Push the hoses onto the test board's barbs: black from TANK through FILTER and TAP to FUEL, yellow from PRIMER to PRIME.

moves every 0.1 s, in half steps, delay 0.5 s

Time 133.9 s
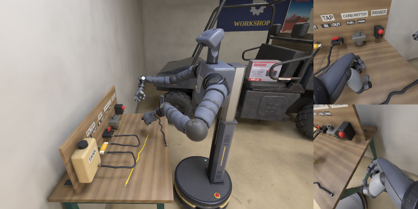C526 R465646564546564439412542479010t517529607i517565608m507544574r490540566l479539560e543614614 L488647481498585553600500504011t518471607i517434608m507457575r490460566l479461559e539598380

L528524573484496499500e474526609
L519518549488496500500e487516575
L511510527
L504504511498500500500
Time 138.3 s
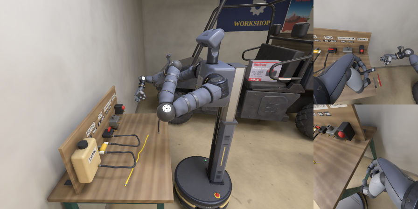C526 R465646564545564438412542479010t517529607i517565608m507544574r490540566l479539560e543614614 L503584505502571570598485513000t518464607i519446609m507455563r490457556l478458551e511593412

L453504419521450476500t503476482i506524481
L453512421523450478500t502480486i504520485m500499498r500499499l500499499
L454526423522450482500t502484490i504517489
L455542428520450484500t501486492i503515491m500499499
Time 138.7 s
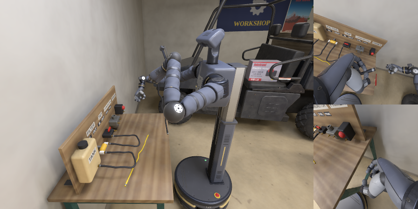C526 R465646564545564438412542479010t517529607i517565608m507544574r490540566l479539560e543614614 L496572485492562578586464537000t518463607i519445609m507455563r490457556l478458551e519583396

L461566439512454482500
L467588452500458482500m500500501r500501500
L471608472486464479500t501484490i503516489l500501501
L470620486477472475500t502481488i504518487m500501501r499501501
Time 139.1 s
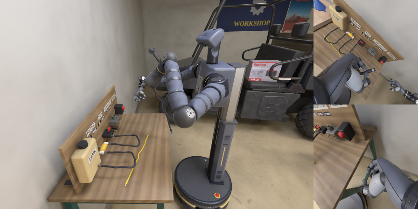C526 R465646564545564438412542479010t517529607i517565608m507544574r490540566l479539560e543614614 L485573468472552581560443557000t518464607i519446609m507455562r490456555l478458550e529584385

L464624497471482474500t502478486i504520485
L455624501466488475500t503476483i505522482l501500500
L445622501466490475500t504474481i506524480e452526556
L436618503468492475500t504472478i507526477e451522561
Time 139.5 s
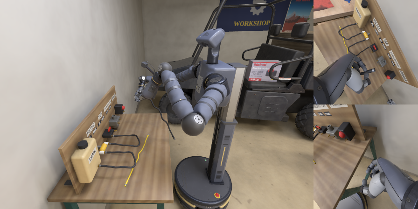C526 R465646564545564438412542479010t517529607i517565608m507544574r490540566l479539560e543614614 L476589455453552571530434569000t518464607i519446609m507454561r490456555l478457550e537589379

L430612504470494478500e449520569
L428606504470498478500i507526477
L432588505475498483500
L438566504482498488500
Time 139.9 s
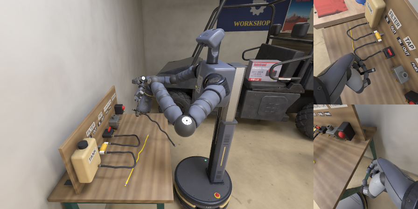C526 R465646564545564438412542479010t517529607i517565608m507544574r490540566l479539560e543614614 L468617453457575551509447585000t518464607i519446609m507455562r489457556l478458551e531597387

L454538503489500492500
L469516500495500497500
L482504500498500500500
L489500502t503475482i506524481
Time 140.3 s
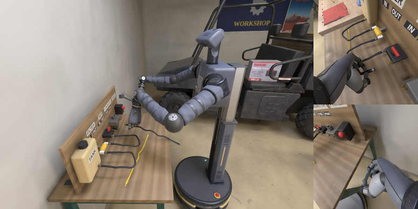C526 R465646564545564438412542479010t517529607i517565608m507544574r490540566l479539560e543614614 L453642453470590531498467594000t518464607i519446609m507455562r489457556l478458551e520601401

Lt503479486i505521485m500499499r500499498l500499499
Lt502483490i504517489m500499498
Lt501485491i503515490m500499499r500499499l500500499
Ll500501500
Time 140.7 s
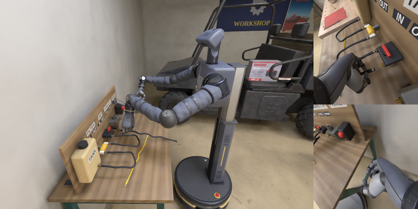C526 R465646564545564438412542479010t517529607i517565608m507544574r490540566l479539560e543614614 L444650453475594524496474597000t518463607i519446609m507455562r489457556l478458551e514603412

Lm500501501r500500501
L498500500501496496500l501500501
L496498499499492494500m500501501l501500501
L494496499500492492500
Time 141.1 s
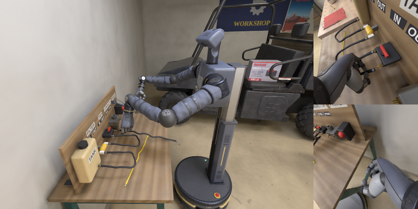C526 R465646564545564438412542479010t517529607i517565608m507544574r490540566l479539560e543614614 L443650453475594524496474597000t518464607i519446609m507454561r490456554l478457550e514602413

L494498499499492494500
L494498499499494496500
L494498499
L494500499
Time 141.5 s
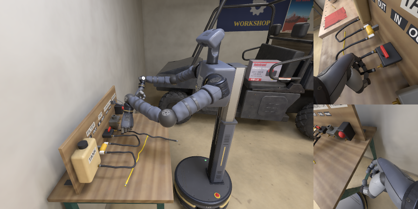C526 R465646564545564438412542479010t517529607i517565608m507544574r490540566l479539560e543614614 L443650453476594524494474596000t518464607i519446609m507455562r490456555l478458550e514602414

L492500500
L492500500
L490500500
L487500502t501483490i503517489
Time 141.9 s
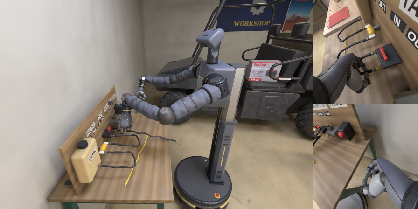C526 R465646564545564438412542479010t517529607i517565608m507544574r490540566l479539560e543614614 L442649453479595522488475596000t518464607i519446609m507455562r490456555l478458551e512601417

L483498503t502481487i504519486m500500501
L479500502t503478485i505521484
L477500503t503476483i505523481
L471498502t503474481i506525479
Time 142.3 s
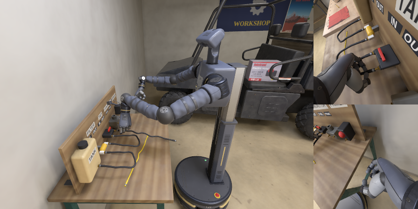C526 R465646564545564438412542479010t517529607i517565608m507544574r490540566l479539560e543614614 L441650453479595522488475596000t518464607i519446609m507455562r490456555l478458551e511601418

L467500503t504472478i507527476
hold
hold
R493506503 L477500503
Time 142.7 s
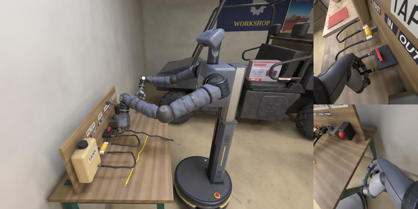C526 R466646564545564438412542479010t517529607i517565608m507544574r490540566l479539560e543614614 L439650453479595522488475596000t518464607i519446609m507455563r490456555l478458551e510600420

hold
Lt505474479i507529477
R492504498 L486500499i507529477
L494500499e500492490
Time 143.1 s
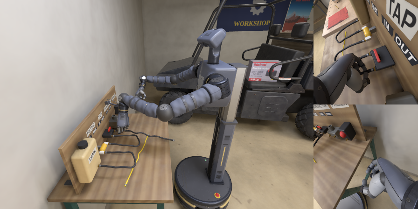C526 R466645563545565438412542479010t517529607i517565608m507544574r490540566l479539560e543614614 L438650453479595522488476596000t517462607i518444609m507455563r490456555l478458551e509600423

L498500498
L502498498
hold
Li507527478
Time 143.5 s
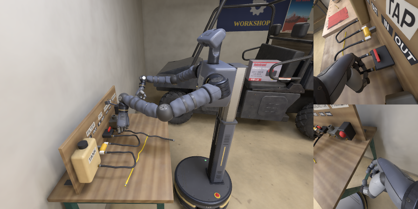C526 R467645564545565438412542479010t517529607i517565608m507544574r490540566l479539560e543614614 L437650453479595522488476596000t517462607i518443609m507455563r490456555l478458551e509600423

R500500500 Lt503481487i505521484m500500502r500502502l500501501
Lt501495496i501505495m500501506r501504504l501502505
Lt500508500i499493498m500503509r500501506l501501506
Lt500510501i499490499m500501506r500501508l501502507
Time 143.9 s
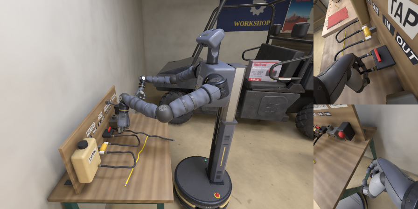C526 R465646564545564438412542479010t517529607i517565608m507544574r490540566l479539560e543614614 L438650453479595522488475596000t517462607i518444609m507455563r490456555l478458551e510599420

Lt501511501i499490499
L502500500t500505500i499495501m500500502r500501504
Lt500501499i500499500m499499503l500500501
Lt500499499i500501500r500500501
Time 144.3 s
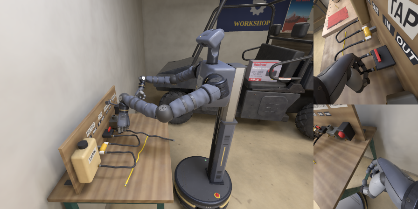C526 R465646564545564438412542479010t517529607i517565608m507544574r490540566l479539560e543614614 L438650453479595522488475596000t517462607i518444609m507456566r490459558l478460553e510599420

hold
L498500500i500501500m500500501
hold
hold
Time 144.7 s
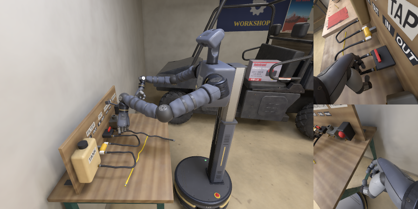C526 R465646564545564438412542479010t517529607i517565608m507544574r490540566l479539560e543614614 L438649453479595522488475596012t518472607i517433608m507457572r490460565l478461559e510599420

hold
L502494498
L507484497
L511474494500504500500
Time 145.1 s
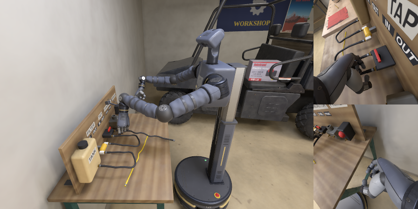C526 R465646564545564438412542479010t517529607i517565608m507544574r490540566l479539560e543614614 L438649453479595522488475596011t518472606i517434608m506456574r490460566l478461559e510599420

L518468493500510500500
L528468493500522500500
L536472493498532500500
L544482493496542501500
L548492493496552501500
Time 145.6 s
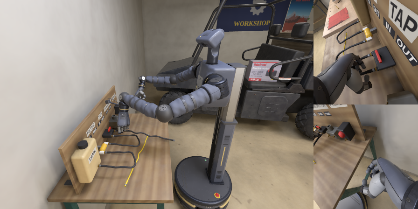C526 R465646564545564438412542479010t517529607i517565608m507544574r490540566l479539560e543614614 L439647453479595522488475596011t518471606i517434608m506457574r490460566l478461559e510599420

L550498496496556499500e535490436
L552498496496556499500e537490440
L552500496498556502500e540494443
L554504497498556502500e544492442
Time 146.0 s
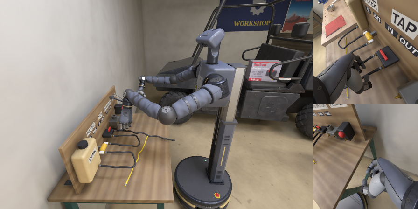C526 R465646564545564438412542479010t517529607i517565608m507544574r490540566l479539560e543614614 L445641452483595524507476597011t518471606i517434608m506457574r490460566l478461559e513597412

L554504497498556502500e546492446
L554506497497556504500e549494449
L554508497497556504500e553492448
L554508497499556504500
